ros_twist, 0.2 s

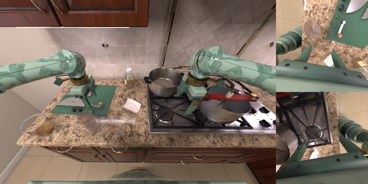R 397 -224 245, 0 0 -100, -100 0 0, 110. L 424 244 225, -1 0 -100, 100 -2 -1, 65. Base. Head 0 45. Camera 111 -1 593, 71 0 -71, 0 -100 0

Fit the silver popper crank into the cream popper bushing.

right_twist: {linear: {x: 0.000, y: 0.000, z: 0.000}, angular: {x: 0.00, y: 0.00, z: 0.00}}
right_gripper: {position: 0.110}
left_twist: {linear: {x: 0.161, y: 0.150, z: -0.131}, angular: {x: -0.04, y: -0.02, z: -0.11}}
left_gripper: {position: 0.065}
cmd_vel: {linear: {x: 0.000, y: 0.000}, angular: {z: 0.00}}
head: {pan: 0.00, tilt: 0.00}
